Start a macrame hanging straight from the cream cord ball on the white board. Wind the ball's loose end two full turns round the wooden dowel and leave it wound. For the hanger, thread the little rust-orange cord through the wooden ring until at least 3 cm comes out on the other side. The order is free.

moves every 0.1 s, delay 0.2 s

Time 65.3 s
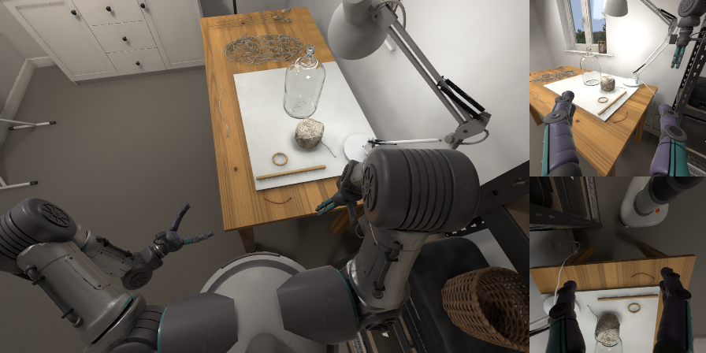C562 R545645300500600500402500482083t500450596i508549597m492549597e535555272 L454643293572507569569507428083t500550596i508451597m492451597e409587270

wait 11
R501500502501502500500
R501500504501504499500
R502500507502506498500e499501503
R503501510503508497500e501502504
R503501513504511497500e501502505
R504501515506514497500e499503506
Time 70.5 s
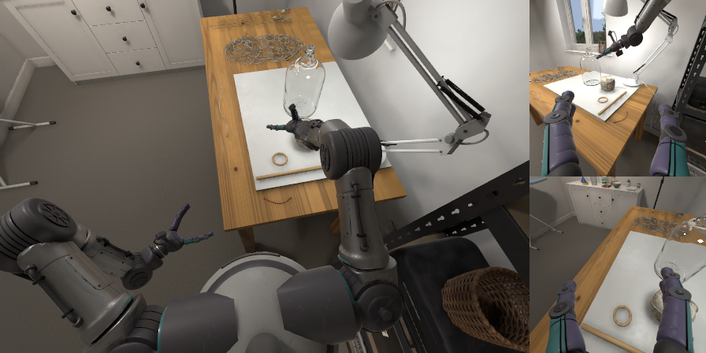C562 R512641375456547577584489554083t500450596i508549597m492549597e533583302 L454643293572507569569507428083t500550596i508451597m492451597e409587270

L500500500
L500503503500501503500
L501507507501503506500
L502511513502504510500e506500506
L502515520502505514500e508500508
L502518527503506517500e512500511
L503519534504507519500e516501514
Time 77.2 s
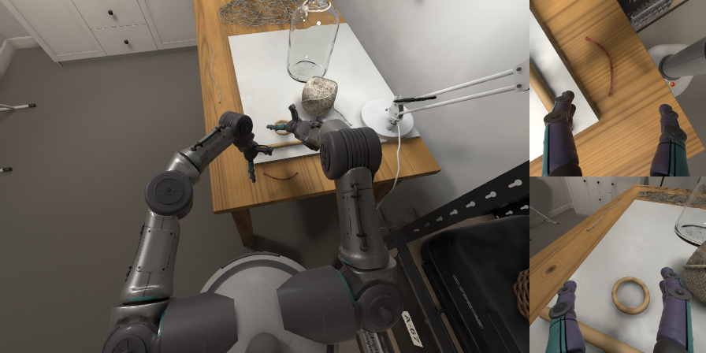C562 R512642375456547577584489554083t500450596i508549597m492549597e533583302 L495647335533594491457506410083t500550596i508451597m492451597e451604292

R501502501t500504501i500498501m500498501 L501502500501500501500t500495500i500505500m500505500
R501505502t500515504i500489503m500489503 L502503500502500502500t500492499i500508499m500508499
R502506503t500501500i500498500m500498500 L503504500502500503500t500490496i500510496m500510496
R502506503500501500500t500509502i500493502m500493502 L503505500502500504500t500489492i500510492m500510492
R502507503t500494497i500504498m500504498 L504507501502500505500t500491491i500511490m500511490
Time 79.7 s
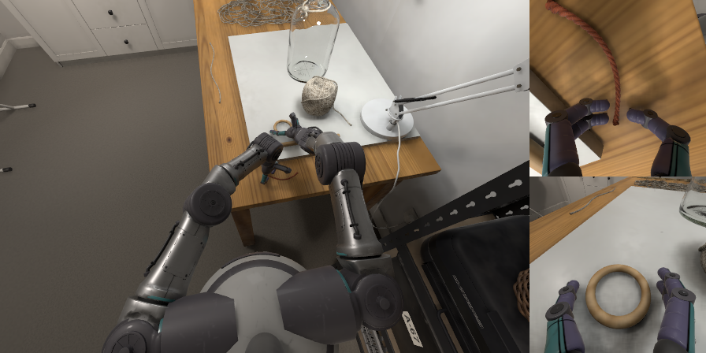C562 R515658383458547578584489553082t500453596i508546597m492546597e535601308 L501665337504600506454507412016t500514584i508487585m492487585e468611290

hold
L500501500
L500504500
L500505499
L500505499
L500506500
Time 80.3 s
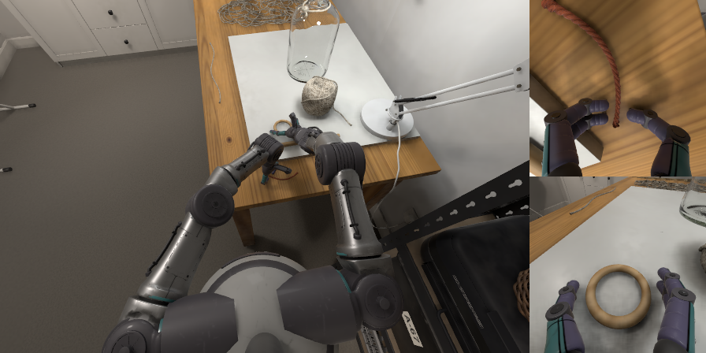C562 R515658383458547578584489553082t500453596i508546597m492546597e535601308 L501666337503600506454507412016t500514584i508487585m492487585e469613289

L500499500t500501502
Lt500501503
hold
hold
hold
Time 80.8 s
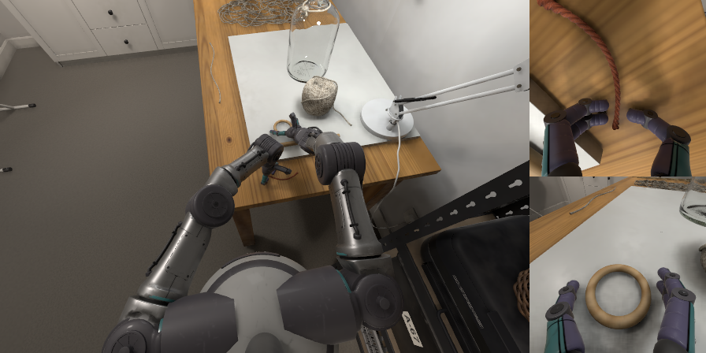C562 R515658383458547578584489553082t500453596i508546597m492546597e535601308 L501666337503600506454507412016t500514583i508487585m492487585e469613289

hold
R500502500t500502500i500498500m500498500 L500501500t500499501i500502500m500502500
R500504500t500505500i500494500m500494500 L500502500t500496501i500505500m500505500
R500504500t500508500i500491500m500491500 Li500505500m500505500
R500503500t500510500i500490500m500490500 Lt500496501i500505500m500505500
Rt500510500i500495500m500495500 Li500505500m500505500
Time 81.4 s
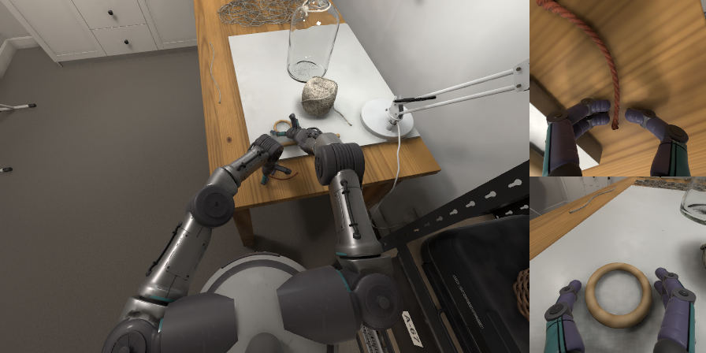C562 R515659383458547578584489553075t500456596i508542597m492542597e535602309 L501666337503600506454507412011t500511583i508489585m492489585e469613289

Rt500510500i500495500m500495500 Lt500498501i500505500m500505500
Rt500501500i500498500m500497500 Lt500498501i500505500m500505500
Rt500500501i500497500m500494501 Lt500497501i500505500m500505500
Rt500500501i500496500m500491500 Lt500497501i500505500m500505500
Rt500503500i500496500 Lt500496501i500505500m500505500
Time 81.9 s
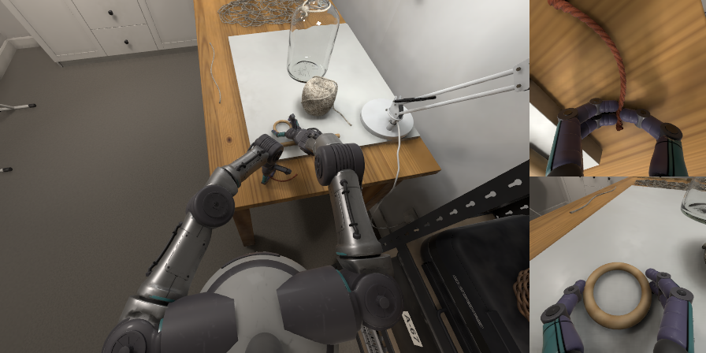C562 R515659383457547578584490553063t500461596i508533597m492537596e535602309 L501666337503600506454507412000t500507584i508496585m492496585e469613289

Rt500504500 L500502500500500499500t500499500i500506499m500506499
Lt500498498i500503498m500503498
L500503500500500500500t500497497i500503497m500504497
Lt500496498
hold
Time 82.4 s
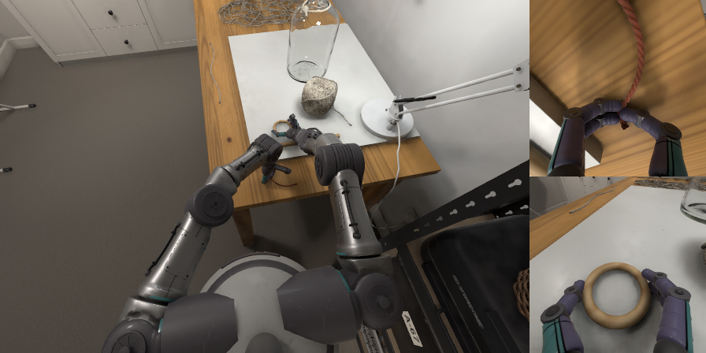C562 R515659383457547578585490552061t500461596i508530597m492536596e535602309 L501666337504600507454508412000t500508584i508498585m492498585e469613289

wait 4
R500500500 L500500500
R500498500 L500498500
R500496500 L500496500
R500493500 L500493499
R500491500 L500491499
R500489499 L499491500
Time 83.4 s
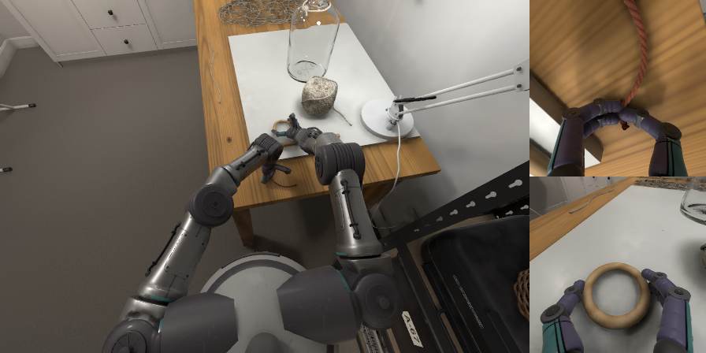C562 R515658383458547578584489553061t500461596i508529597m492536596e535601308 L501666337504600506454507412000t500507584i508498585m492497586e468612289

R500486499 L498494499499500497500
R501482497500499500500 L497497498497499493500
R503482489500497500500 L496499498495498489500
R506484480501494501500 L495499498494498487500
R509489472502492501500 L494499497494498486500
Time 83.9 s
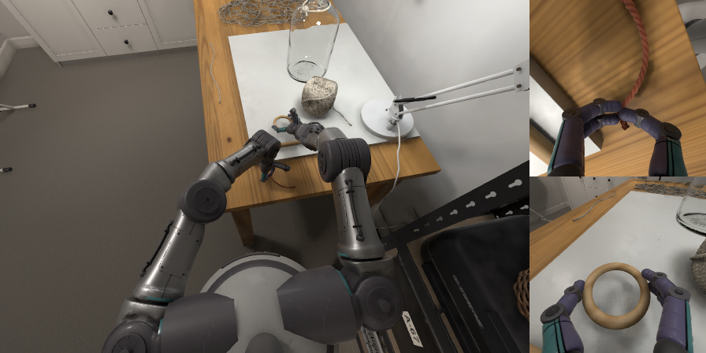C562 R515652383457547577584489553061t500461596i508529597m492536596e536595307 L501662336508600504455508411000t500507584i508498585m492497586e465609290

R510494466501490501500 L494499496494497485500
R510496464501490501500 L494499496494497484500
R510497464501490501500e511485492 L494499497493497484500
R508497465502488501500 L494500497493497484500
R505495465502487502500 L493500497494497484500
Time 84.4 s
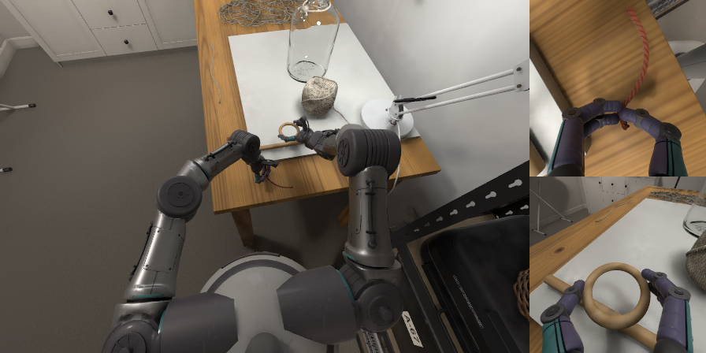C562 R519646365444544570574489566061t500460596i508529597m492536596e544582302 L498662334538592493462509408000t500507584i508498585m492497586e450611292

R499493467501486502500 L494500496494498485500
R494492469501485502500 L494499496493498485500
R492492470501485503500 L494499497493497484500
R492491471501485503500 L494500497493497484500
R492491473502485503500 L494500496494498485500
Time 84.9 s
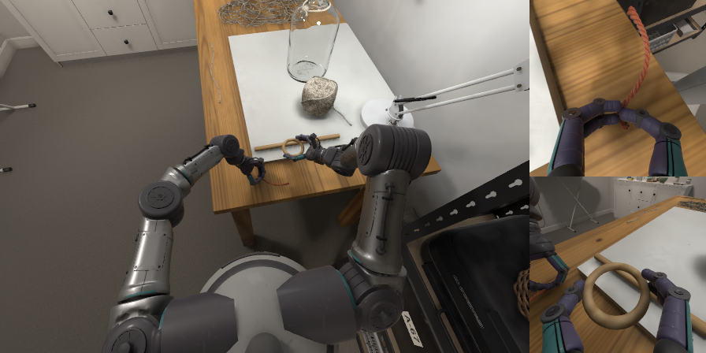C562 R519643347426540555555489583061t500460596i508529597m492536596e549576298 L495661333563576485469506405000t500507584i508498585m492497586e441617291

R492492475502486502500 L495500497494498486500
R493493477501487502500 L495500497494498487500
R494494480500489502500 L496500497495498489500
R495495483501491502500 L497500497496498490500
R495495485501492501500 L497500498497498491500
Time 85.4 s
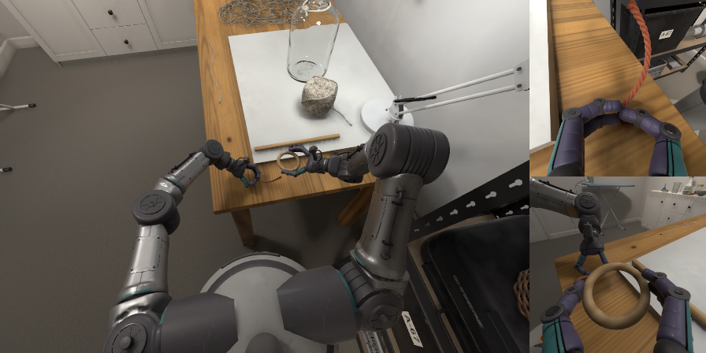C562 R515639333413535535533489594061t500460596i508529597m492536596e551573295 L492661331582554480475503403000t500507584i508498585m492497586e437624289

R496496488501493501500 L497500499497499493500
R497497491500495501500 L498500499498499495500
R499498495500497501500
R499499498
hold
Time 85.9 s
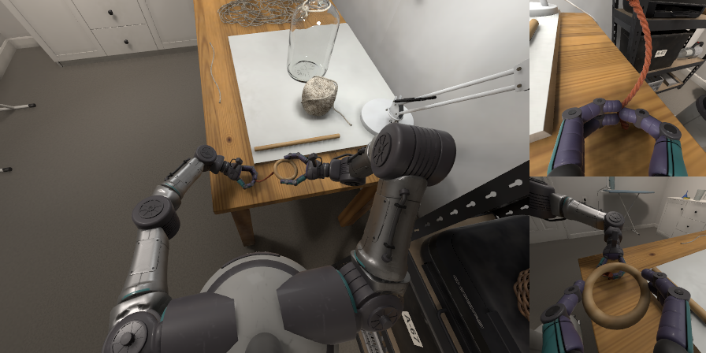C562 R512636326409533524521489597061t500460596i508529597m492536596e551571294 L491661330588542480478501403000t500507584i508498585m492497586e436627288

hold
R491504501
R481508501
R478511499
R479513496
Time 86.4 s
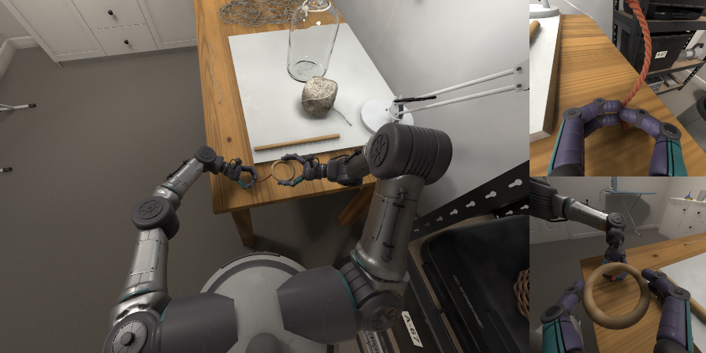C562 R508638326408532524521489597061t500460596i508529597m492536596e549573295 L491661330588542480478501403000t500507584i508498585m492497586e436627288

R481515494
R482516493
R485516495
R487514497
R491511500500500499500 L498500501503500503500
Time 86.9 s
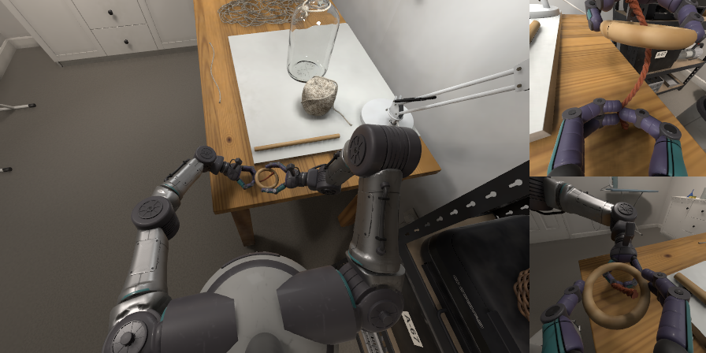C562 R498646324408532524521489597061t500460596i508529597m492536596e544579300 L491661330588542480478501403000t500507584i508498585m492497586e436627288

R494509501499500497500 L495502502506500507500
R495509502499500497500 L494502503507500509500
R495509503499500497500 L494502504508500510500e494495499
R495510503499500496500 L494503504509500510500
R495511502499500496500 L493503504509500510500
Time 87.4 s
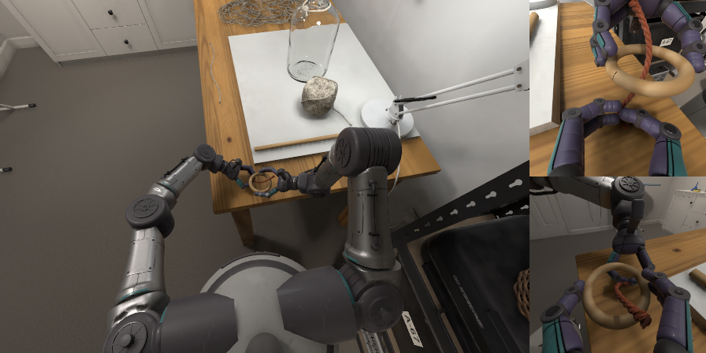C562 R494652325410537523520489597061t500460596i508529597m492536596e540583303 L489662332582555485477508403000t500507584i508498585m492497586e433625288

R494511502500500496500 L494503504509500510500
R494510503500500497500 L494503504509500510500m500503498
R495509503499500497500 L494503504509500510500
R496509502499501497500 L494502504509500510500
R496508502499500497500 L494502503508500509500
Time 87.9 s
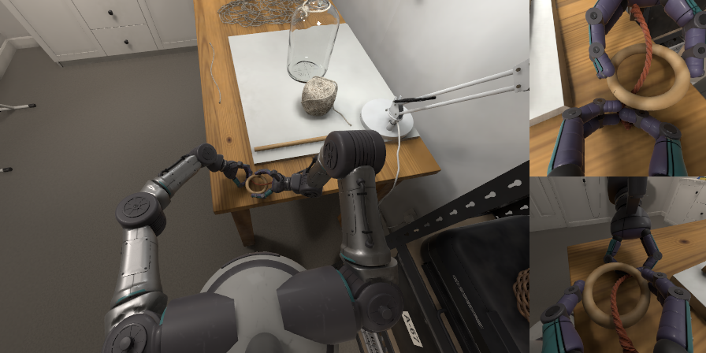C562 R491659326412543522520489597061t500460596i508529597m492536596e536586304 L485664334571571496474520406000t500507584i508498585m492498585e430621288

R496507501499500497500 L494503503508500509500
R497505501500500498500 L495503503506500508500
R498503502500500499500 L496503502504500505500
R499502501 L498502501502500502500
L499502500501500501500
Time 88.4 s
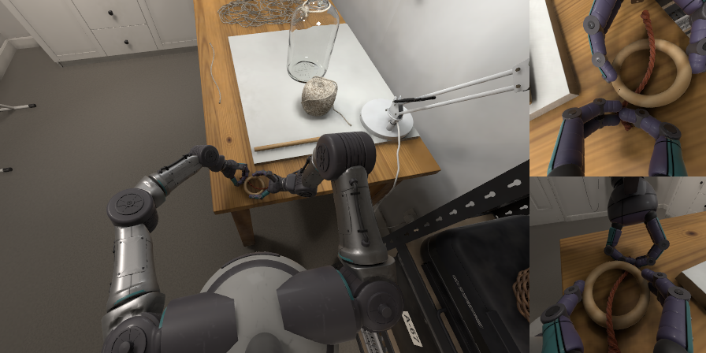C562 R490662327414547522519489598061t500460596i508529597m492536596e533588305 L482665336560580506471529409000t500507584i508498585m492498584e428616288

hold
hold
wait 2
L500500500500500500500
hold
hold
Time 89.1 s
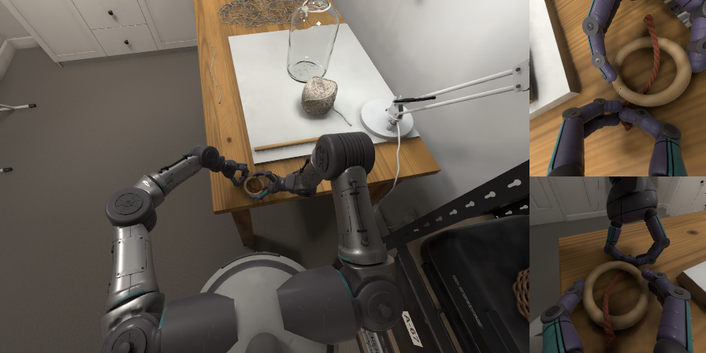C562 R490662327414547522519489598061t500460596i508529597m492536596e533588305 L482665336559580507470530409000t500507584i508498585m492498584e428616288

hold
hold
L500500500
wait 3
R500501500 Lt500497498i500502499
Lt500501499i500497500m500498500
R500502500 Lt500506500i500490500m500491500
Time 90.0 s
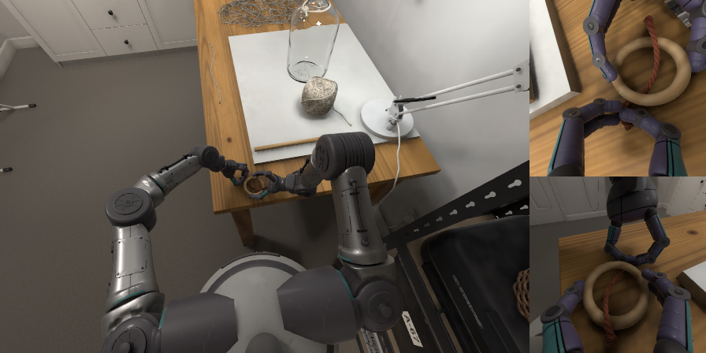C562 R490662327414547522519489598061t500460596i508529597m492536596e533589305 L482665336559580507470529409000t500507584i508498585m492498585e428616288

L500501500t500509500i500487500m500487500
Lt500508500i500489500
L500501499t500508501
Lt500507501
hold
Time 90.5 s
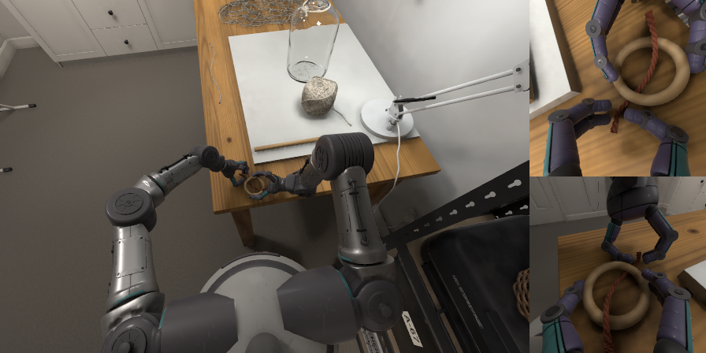C562 R490663327414547522519489598061t500460596i508529597m492536596e533589305 L482665337559580507471529409015t500513583i508487585m492487584e428616288

Ri500499500m500493501 Lt500506502
Rt500503501i500501500m500494501
Rt500500501i500506501m500499502 Lt500506503
Rt500496501i500514501m500505502
Rt500493501i500515501m500508501
Rt500491499i500514499m500511499
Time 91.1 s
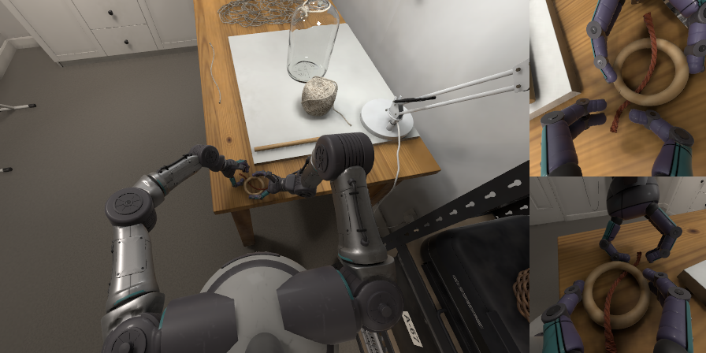C562 R490663327414547522519489598067t500459596i508535598m492538598e533589305 L482665337559581507471529409020t500516583i508485585m492485585e428616288

Rt500494499
Rm500505499 Lt500505503
hold
Rm500501500
R500492500t500504500i500496500m500496500 L499498499
R500480500t500508500i500493500m500492500 L496491500500500500500
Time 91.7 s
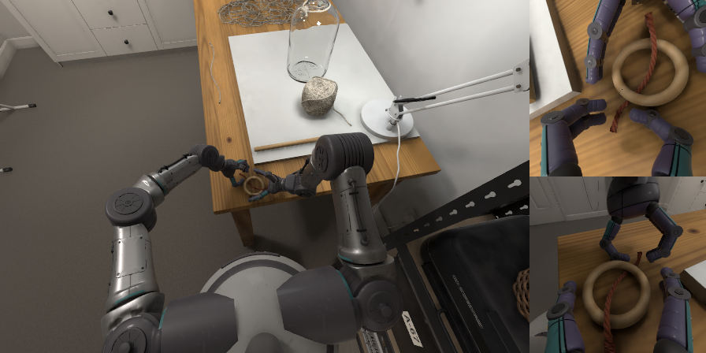C562 R490663327414547522519489598083t500450596i508549597m492549597e533589305 L482665337559581507471529409020t500516584i508485585m492485585e428616288

R503472502499503500500t500511496i500490497m500489496 L491482500500499499500
R509468506499507500500t500511492i500490493m500489492 L487475499500497498500t500497499
R515472511498512499500t500509491i500490490m500489490 L486477497499493498500t500496498
R519482515498516499500t500508491i500490490m500491491 L486485494498490497500t500496498
R521488516498517500500t500509494i500491493m500491494 L486491493498488495500
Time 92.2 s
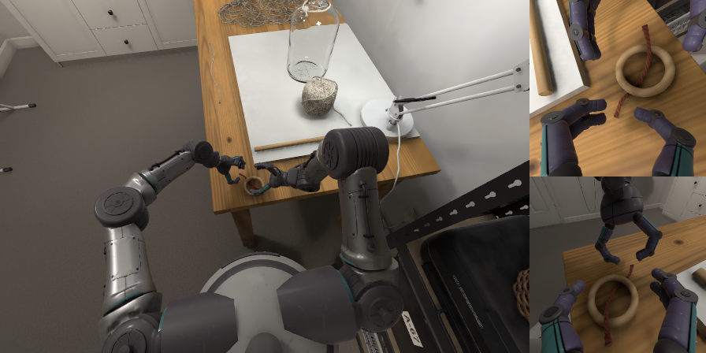C562 R491652328416547526524490597064t500462593i508537595m492536594e535579301 L479658336560580508473529408024t500520586i508485585m492485585e424612287

R521490517497518500500t500510497i500490497m500490497 L486493493498487495500
R521490517497518499500t500509499i500490499m500490499 L486494493497487496500
R521490517497518499500t500509500i500494500m500495500 L486494493497488496500
R522490517497518500500t500504500i500495500m500495500 L486494493498488495500
R521490517498518500500t500501500i500496500m500496500 L487494492498487495500e484498486
